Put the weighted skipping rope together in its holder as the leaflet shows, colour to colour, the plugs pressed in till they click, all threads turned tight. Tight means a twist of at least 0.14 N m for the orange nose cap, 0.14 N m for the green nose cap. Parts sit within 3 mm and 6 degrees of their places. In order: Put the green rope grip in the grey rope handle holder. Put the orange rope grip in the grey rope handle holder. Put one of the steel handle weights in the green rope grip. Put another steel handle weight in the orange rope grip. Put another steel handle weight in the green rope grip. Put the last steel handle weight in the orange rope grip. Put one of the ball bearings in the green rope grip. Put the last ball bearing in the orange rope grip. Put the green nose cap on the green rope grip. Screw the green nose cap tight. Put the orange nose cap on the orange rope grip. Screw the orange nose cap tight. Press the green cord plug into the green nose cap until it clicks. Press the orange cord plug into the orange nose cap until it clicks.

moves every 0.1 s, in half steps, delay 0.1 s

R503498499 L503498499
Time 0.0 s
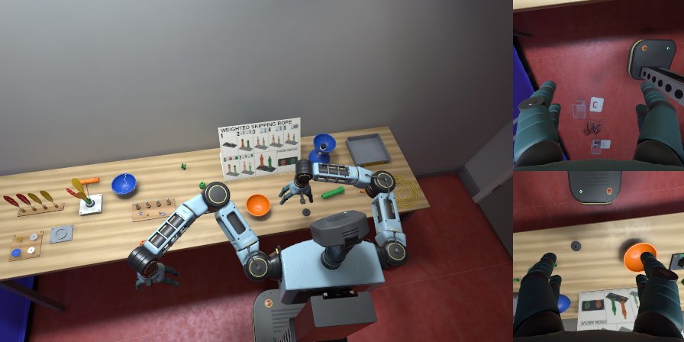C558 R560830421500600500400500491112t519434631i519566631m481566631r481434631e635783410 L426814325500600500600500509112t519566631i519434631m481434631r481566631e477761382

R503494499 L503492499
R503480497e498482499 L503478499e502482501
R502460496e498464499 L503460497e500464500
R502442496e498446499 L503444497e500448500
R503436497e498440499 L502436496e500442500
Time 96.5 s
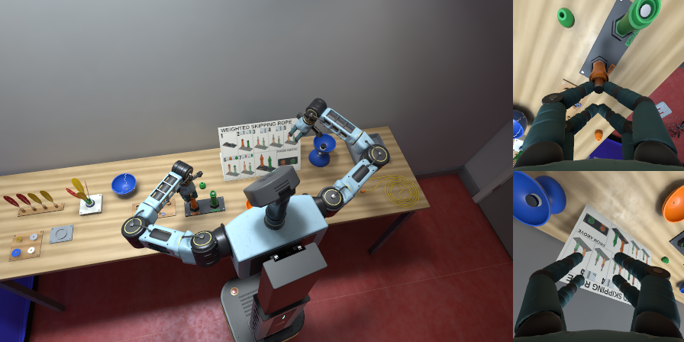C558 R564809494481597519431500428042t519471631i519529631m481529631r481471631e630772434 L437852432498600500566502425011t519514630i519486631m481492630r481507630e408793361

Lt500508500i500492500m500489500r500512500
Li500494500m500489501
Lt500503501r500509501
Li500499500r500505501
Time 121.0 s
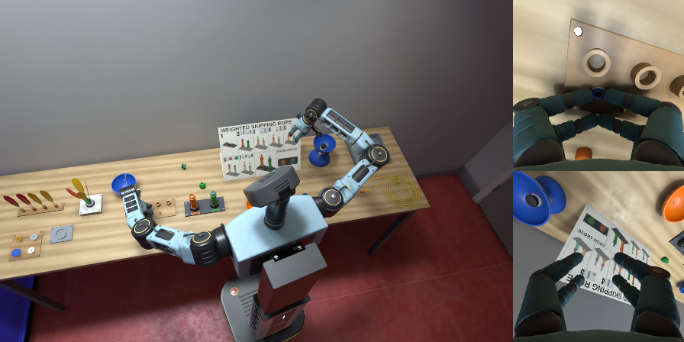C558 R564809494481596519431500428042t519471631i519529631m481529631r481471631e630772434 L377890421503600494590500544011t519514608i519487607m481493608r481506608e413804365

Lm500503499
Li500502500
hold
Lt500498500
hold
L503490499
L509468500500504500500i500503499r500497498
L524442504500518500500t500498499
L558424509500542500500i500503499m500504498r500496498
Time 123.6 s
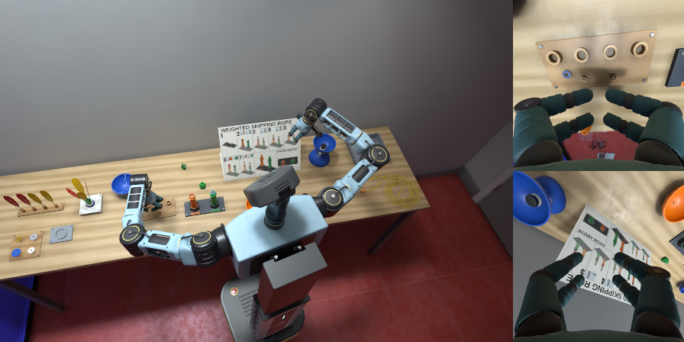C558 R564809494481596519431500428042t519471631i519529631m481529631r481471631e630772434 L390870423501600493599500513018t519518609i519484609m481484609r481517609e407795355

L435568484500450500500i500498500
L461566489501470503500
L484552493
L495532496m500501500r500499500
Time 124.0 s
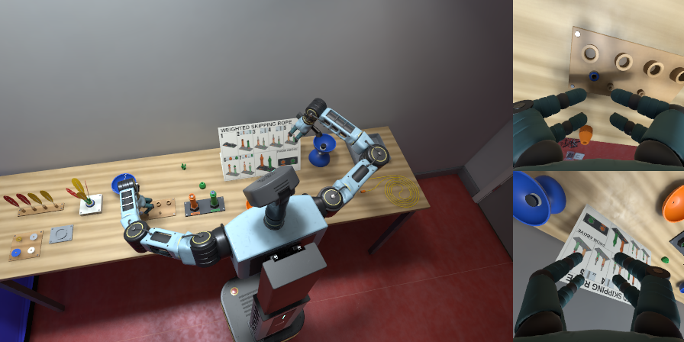C558 R564809494482597519431501428042t519471631i519529631m481529631r481471631e630772434 L378879421504600493590499543027t519522609i519479609m481478609r481523609e410800361

hold
hold
L501500498500500500500
hold
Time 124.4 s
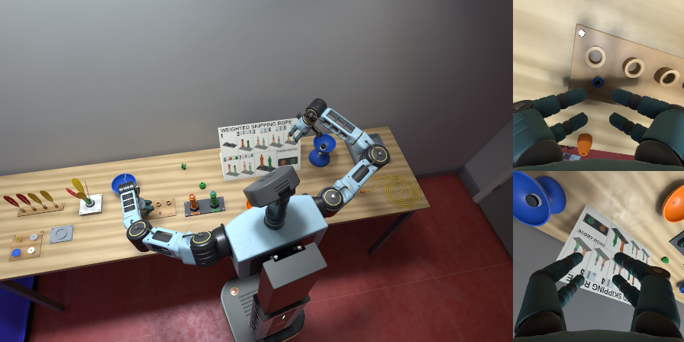C558 R564809494481596519431501428042t519471631i519529631m481529631r481471631e630772434 L378883421503600494590500544027t519522609i519479609m481479609r481522609e411801361

L501498498
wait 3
L501502498
L501506498
L501510498
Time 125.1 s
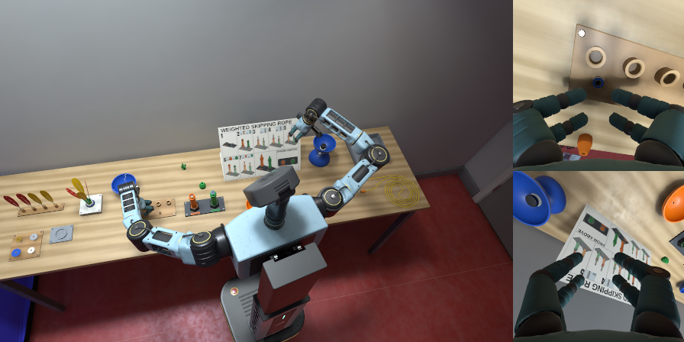C558 R564809494482597519431501428042t519471631i519529631m481529631r481471631e630772434 L378883421503600494590500544027t519522609i519479609m481479609r481522609e411801361

L501514498
L501514498
L503516499
L501514498
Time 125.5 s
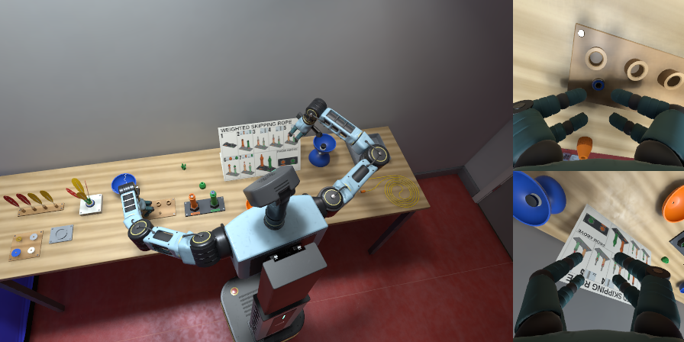C558 R564809494481597519431501428042t519471631i519529631m481529631r481471631e630772434 L377885421503600494590500544027t519522609i519479609m481479609r481522609e411802362

L501514498
L501514498
L501516498
L501516498
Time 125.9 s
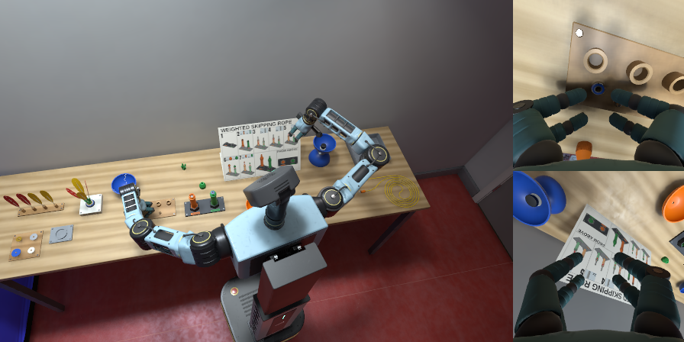C558 R564809494481597519431501428042t519471631i519529631m481529631r481471631e630772434 L377887421503600494590500544027t519522609i519479609m481479609r481522609e413803364

L502514496
L502512496
hold
L501498498
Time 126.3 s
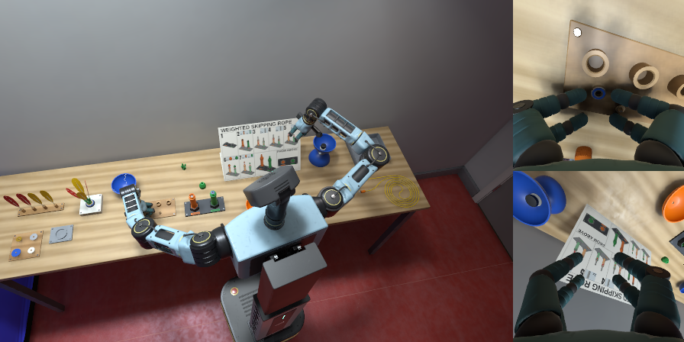C558 R564809494481597519431501428042t519471631i519529631m481529631r481471631e630772434 L377889421503600494590500544027t519522609i519479609m481479609r481522609e413804365

hold
Lt500500501
hold
hold
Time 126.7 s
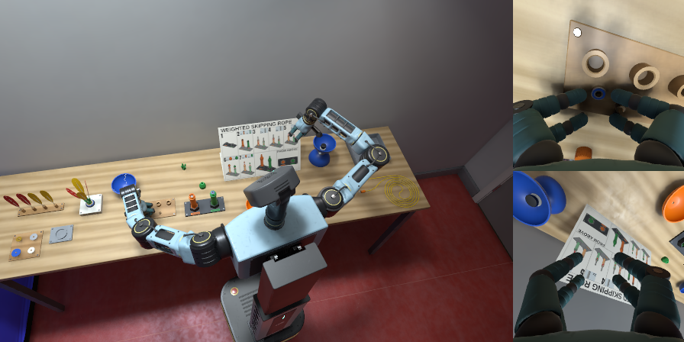C558 R564809494482597519431500428042t519471631i519529631m481529631r481471631e630772434 L377889421503600494590500544027t519522609i519479609m481479609r481522609e413804365

hold
Lt500499500i500501500m500501500r500499500
Lt500495500i500505500m500505500r500495500
hold
Lt500495500i500505500m500505500r500495500
Lt500495500i500505500m500505500r500495500
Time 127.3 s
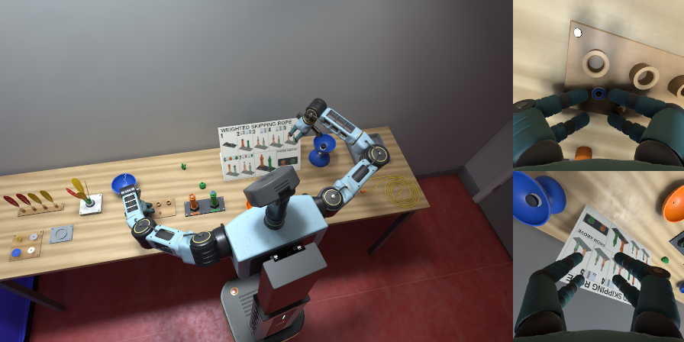C558 R564809494481597519431501428042t519471631i519529631m481529631r481471631e630772434 L377889421503600494590500544019t519517609i519482609m481482609r481518609e413804365

Lt500495500i500505500m500505500r500495500
Lt500495500i500505500m500505500r500495500
Lt500500499i500500499m500505500r500495500
Lt500501499i500499499m500505500r500495500
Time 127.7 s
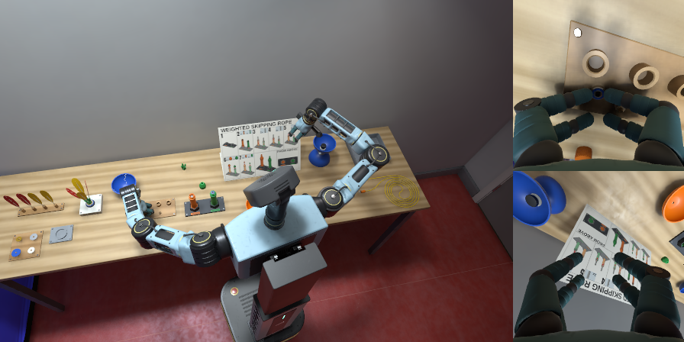C558 R564809494481596519431500428042t519471631i519529631m481529631r481471631e630772434 L377889421503600494590500544011t519513610i519486610m481488609r481513609e413804365

Lm500505500r500495500
Lm500505500r500495500
Lm500503500
Lt500497499i500504498m500503497r500497497
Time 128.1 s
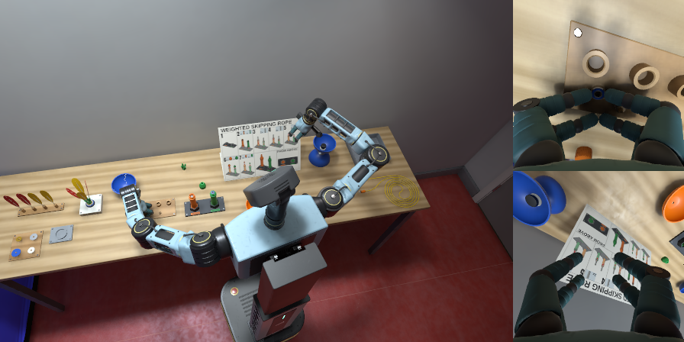C558 R564809494482597519431500428042t519471631i519529631m481529631r481471631e630772434 L377889421503600494590500544013t519514609i519485609m481493609r481508609e413804365

hold
Li500505498m500503497r500497497
Lt500498499
hold
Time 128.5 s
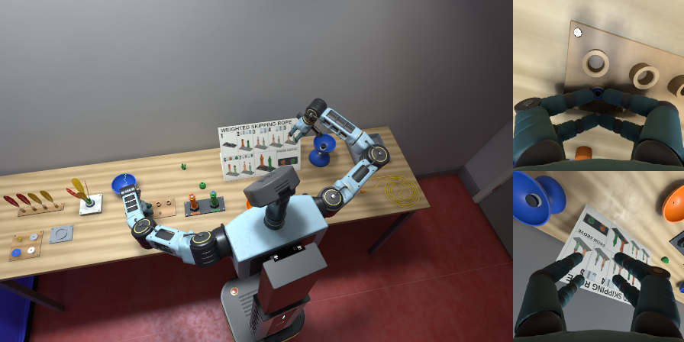C558 R564809494481596519431500428042t519471631i519529631m481529631r481471631e630772434 L377889421503600494590500544008t519512608i519487607m481494608r481507608e413804365

Li500502500
hold
hold
hold
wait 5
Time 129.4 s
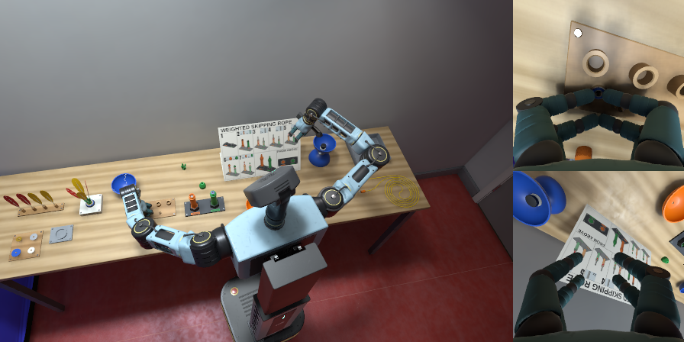C558 R564809494481596519431500428042t519471631i519529631m481529631r481471631e630772434 L377889421503600494590500544008t519512608i519488608m481494608r481506608e413804365

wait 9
L503500497
hold
hold
L501500498
Lt500498499i500503499m500503498r500496498
Li500502499r500497498
hold
Li500503499m500504498r500496498
Lt500497498r500496497
Li500504498m500505497r500495497
hold
L503496497t500496498i500506497m500506496r500494496
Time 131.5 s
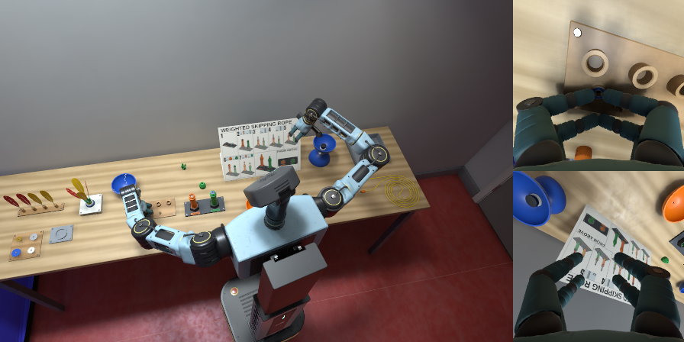C558 R564809494481596519431500428042t519471631i519529631m481529631r481471631e630772434 L377889421503600494590500544008t519512608i519488608m481494608r481506608e413804365

L507474499500504500500
L517450501500512500500t500495497i500507496m500507495r500493495
L547428508500534500500t500494497i500508495m500508495r500492494
L584418514500560500500
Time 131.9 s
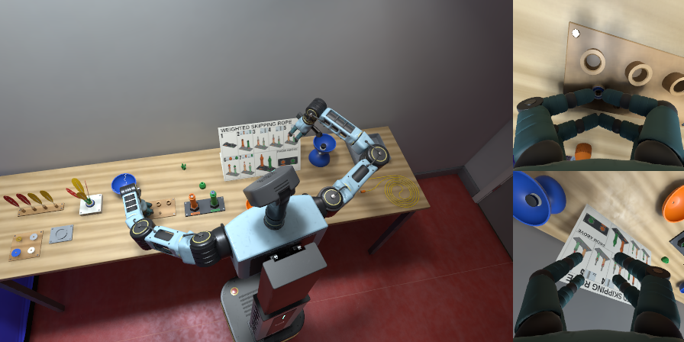C558 R564809494482597518431500428042t519471631i519529631m481529631r481471631e630772434 L378886421503600494591500542007t519511608i519488608m481495608r481506608e412802363

L613416518500582500500t500494496i500510493m500509493r500491493
L629416521500596500500
L634416524498604499500t500494496i500511492m500509493r500490493
L636416524499608497500
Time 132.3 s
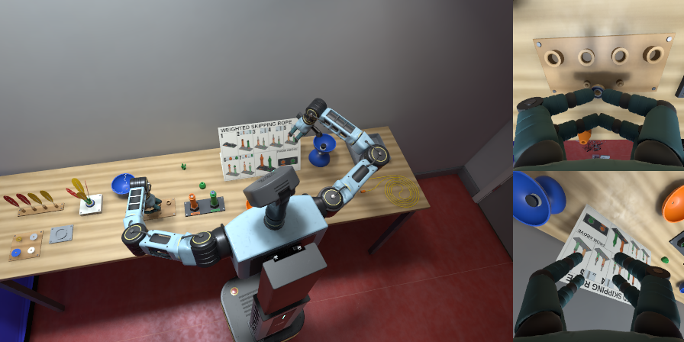C558 R564809494481597519431500428042t519471631i519529631m481529631r481471631e630772434 L392874424500600494600501508007t519511608i519487609m481495608r481506608e408797356

L638418525499610497500
L636418524499608497500
L636418524498606499500
L632422523498602499500
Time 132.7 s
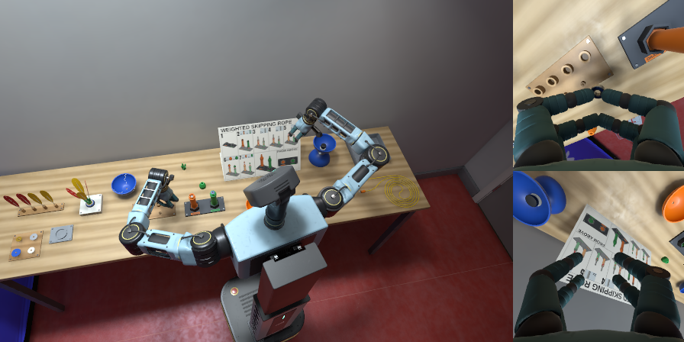C558 R564809494482597518431500428042t519471631i519529631m481529631r481471631e630772434 L412862428496600495589501454007t519511608i519487609m481495608r481505608e407794356

L620438521498592499500
L602464518498576499500
L569496512498552499500
L539520507500530500500
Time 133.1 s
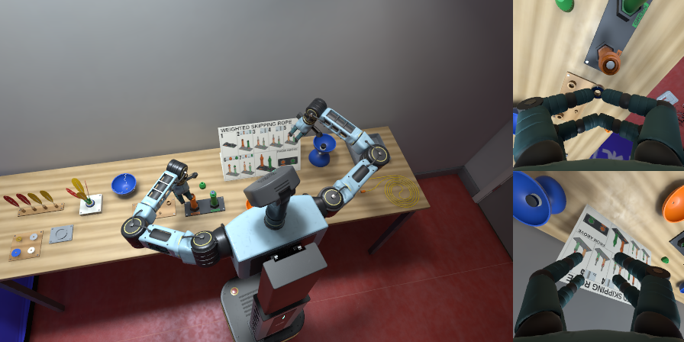C558 R564809494481597519431500428042t519471631i519529631m481529631r481471631e630772434 L431852432494600496556500417007t519511608i519487609m481495608r481505608e408792362

L517524501
L507518499501506498500
hold
hold
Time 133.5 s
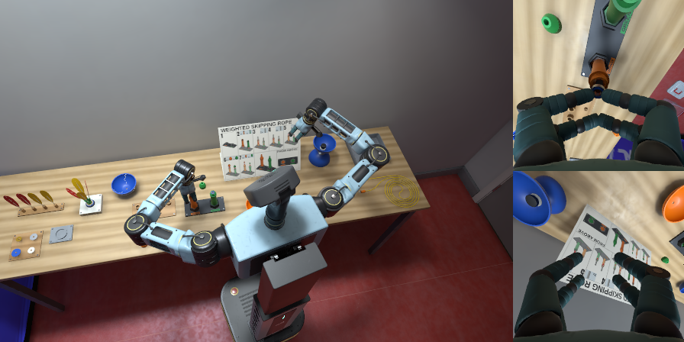C558 R564809494481597519431500428042t519471631i519529631m481529631r481471631e630772434 L436855433493600497544500410007t519511608i519487609m481495608r481505608e409794364

Li500512491
hold
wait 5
L499502497507500499500
L500506496513500499500
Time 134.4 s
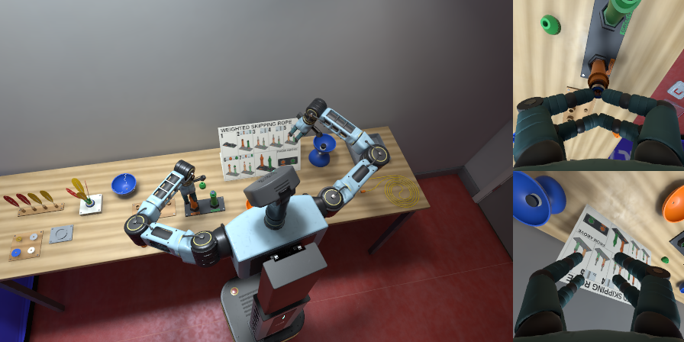C558 R564809494481597519431500428042t519471631i519529631m481529631r481471631e630772434 L436855433494600497544500410007t519511608i519488609m481495608r481505608e409794364

L500512496
L502514496510500498500
L501514498
L501512498
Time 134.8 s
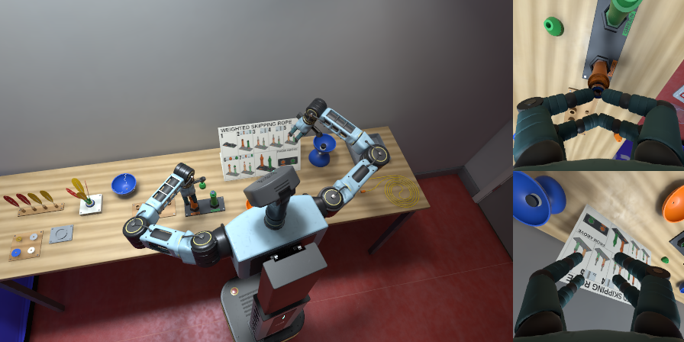C558 R564809494481596519431500428042t519471631i519529631m481529631r481471631e630772434 L436857432495600503544505410007t519511608i519488609m481495608r481505608e408794361

hold
hold
hold
hold
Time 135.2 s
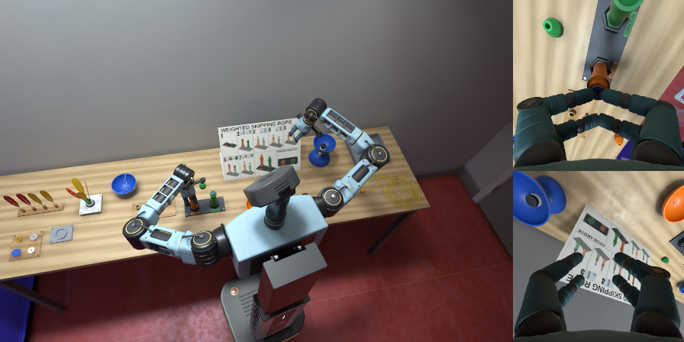C558 R564809494481596519431500428042t519471631i519529631m481529631r481471631e630772434 L436858433495600503544505410007t519511608i519488609m481495608r481505608e408795361

hold
Lt500495497i500512490
L498500499
hold
hold
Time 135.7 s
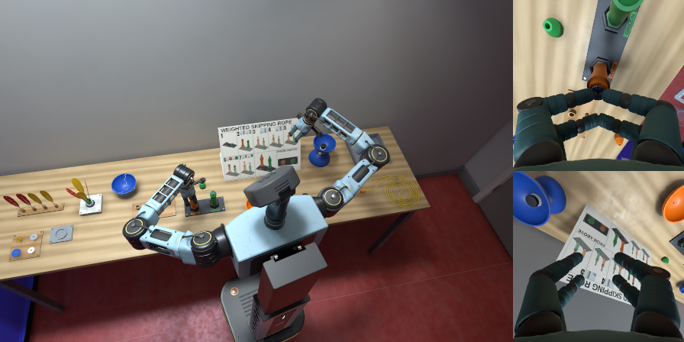C558 R564809494481597519431500428042t519471631i519529631m481529631r481471631e630772434 L436858433495600503544505410007t519511608i519488609m481495608r481505608e408795361

hold
L499498497t500495497i500510492m500508494r500492494
Lt500498499i500504497m500503498r500496498
Lt500501500i500499500m500499500r500501500
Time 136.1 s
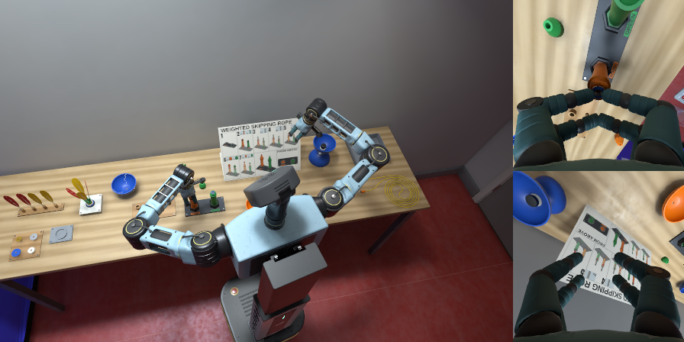C558 R564809494481596519431500428042t519471631i519529631m481529631r481471631e630772434 L436858433495600503544505410007t519511609i519488609m481495608r481505608e408795361

Lt500503500i500497500m500497500r500503500
L501498498t500505500i500495500m500496499r500505499
Lt500509501i500490501m500487500r500513500
Lt500508500i500493500r500513500
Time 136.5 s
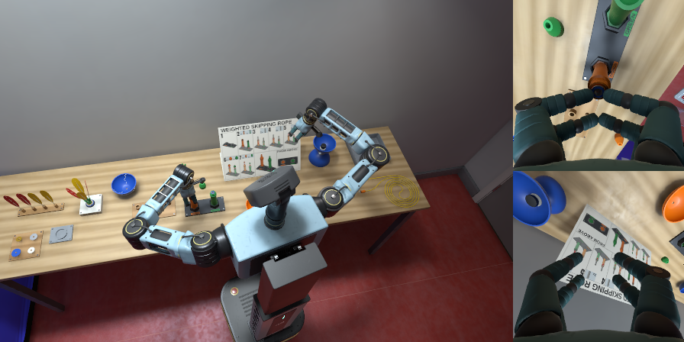C558 R564809494481597519431500428042t519471631i519529631m481529631r481471631e630772434 L436858433495600503544505410012t519514608i519486609m481492608r481508609e408795361

Lt500505500m500490501
Li500499500r500505500
Lm500497500
hold
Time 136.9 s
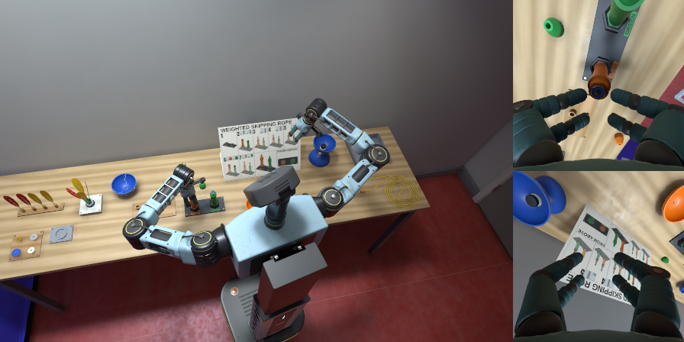C558 R564809494481597519431500428042t519471631i519529631m481529631r481471631e630772434 L436858433495600503544505410026t519521609i519479609m481480609r481521609e408795361

Lm500499500
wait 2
L499478497
L499456497
L499444497
L502446496
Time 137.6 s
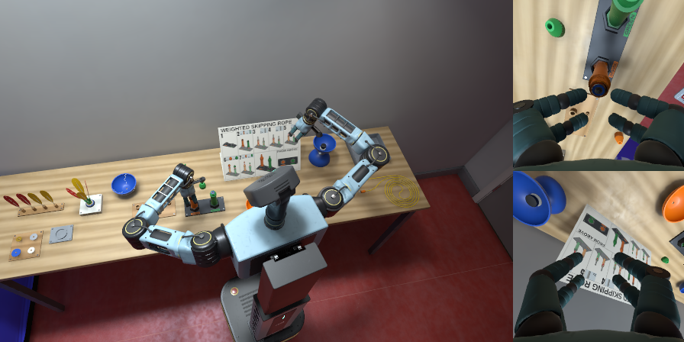C558 R564809494481597519431500428042t519471631i519529631m481529631r481471631e630772434 L436855433495600504544505410026t519521609i519479609m481479609r481521609e408794361

L502462496
hold
L499490497
hold
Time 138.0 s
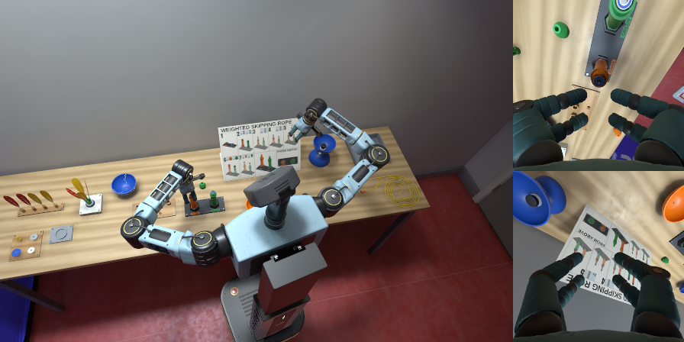C558 R564809494481596519431500428042t519471631i519529631m481529631r481471631e630772434 L436849433495600503544505410026t519521609i519479609m481479609r481521609e408792361

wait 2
Lt500500501i500499501m500500501
Lt500505507i500495507m500495507r500505507
Lt500518518i500481518m500481518r500519518
Lt500533521i500465521m500465521r500535522
